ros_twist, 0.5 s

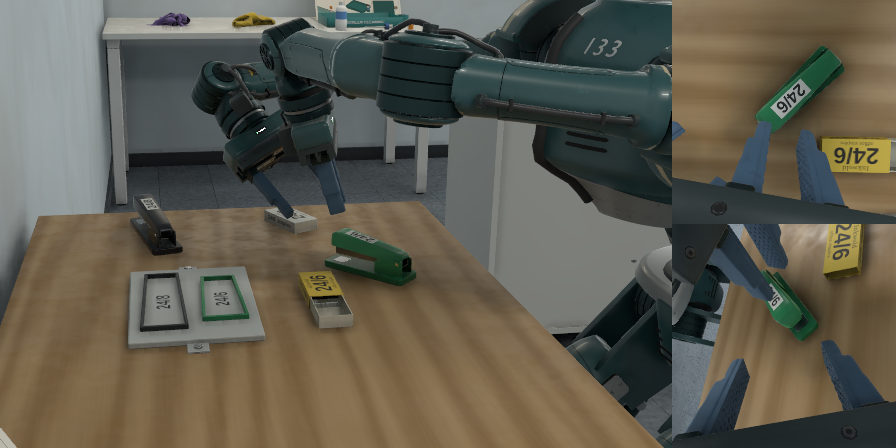R 401 -229 85, -54 55 -63, 84 34 -42, 64. L 376 -147 99, -29 -3 -96, 21 97 -10, 24. Base. Camera 613 1060 445, -18 -94 -29, -98 19 1

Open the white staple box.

right_twist: {linear: {x: 0.000, y: -0.038, z: -0.004}, angular: {x: -0.60, y: 0.25, z: -0.55}}
right_gripper: {position: 0.064}
left_twist: {linear: {x: 0.031, y: 0.034, z: 0.015}, angular: {x: 0.17, y: 0.47, z: 0.76}}
left_gripper: {position: 0.024}
cmd_vel: {linear: {x: 0.000, y: 0.000}, angular: {z: 0.000}}
